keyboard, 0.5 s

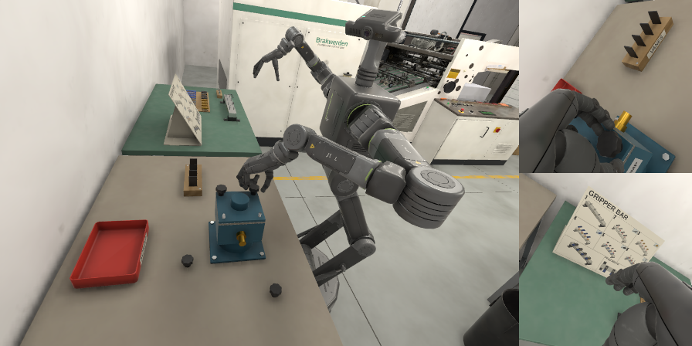R 73 275 1329, 0 100 0, -100 0 2, 96, tips 15 -12 123, 21 106 124, 4 106 125, -13 107 122, -28 104 102. L 46 458 629, 1 100 -1, 97 -1 -25, 37, tips 15 -21 124, 24 -72 126, 6 -73 125, -10 -41 64, -22 -40 58. Base. Camera 641, 7 54 84, 99 -13 0

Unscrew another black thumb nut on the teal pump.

L> e47 ring 0 1 2 little 1 1 1
